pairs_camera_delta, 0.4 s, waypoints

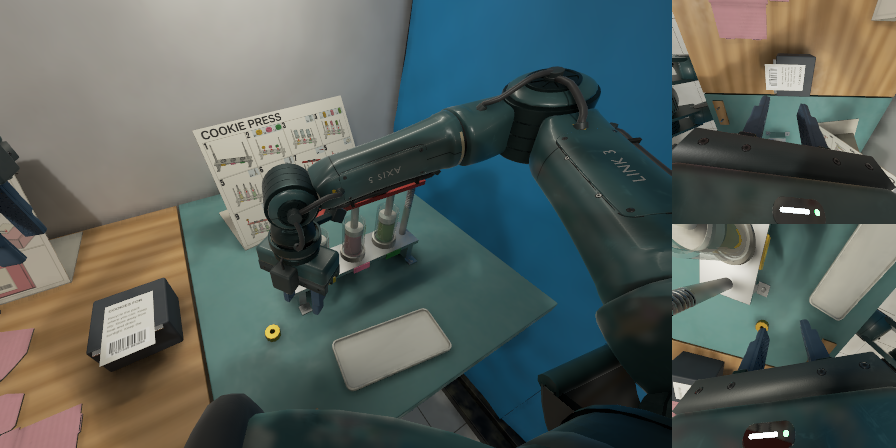R -54 126 458, 0 76 65, 90 29 -34, 44. L -366 18 316, 0 75 67, -29 -64 71, 39. Base. Head -19 41. Camera 512, 0 -75 -66

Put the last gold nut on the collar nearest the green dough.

R: position x=-64 y=+50 z=+38 rotation rx=+0.6 ry=+0.0 rz=+0.0 | L: position x=-75 y=+19 z=-29 rotation rx=-0.1 ry=-28.9 rz=-25.6 | base forward=+0 left=+0 turn_left=+0.0 | head pan=-0.2 tilt=+0.0
